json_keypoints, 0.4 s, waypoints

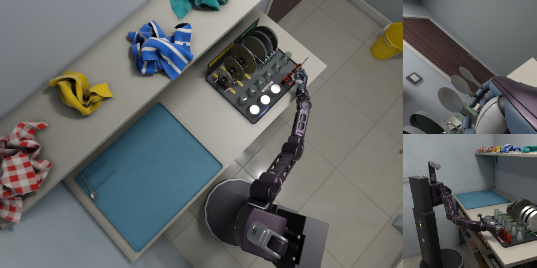R 45 -847 104, 87 -49 6, -49 -87 -1, 8, tips 14 25 90, 14 55 92, 5 36 61, -8 33 53, -18 32 48. Base. Camera 338 -104 1290, 6 -20 -98, -95 -32 0
{"arm": {"points": [-59.5, -787.8, 96.7, 51.6, -834.7, 103.7, 37.7, -859.2, 103.3], "thumb": [14.3, 24.6, 90.1], "index": [14.5, 54.8, 91.7], "middle": [5.5, 36.1, 61.2], "ring": [-7.8, 33.3, 52.6], "little": [-17.5, 31.8, 47.6]}, "base": [0.0, 0.0, 0.000]}

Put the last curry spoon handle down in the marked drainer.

{"arm": {"points": [-90.2, -767.9, 110.9, 21.0, -814.7, 117.9, 7.0, -839.5, 117.5], "thumb": [14.4, 24.6, 90.1], "index": [14.4, 54.8, 91.6], "middle": [5.5, 36.2, 61.5], "ring": [-8.8, 33.3, 55.5], "little": [-17.1, 31.9, 47.4]}, "base": [0.1, 0.3, 0.000]}
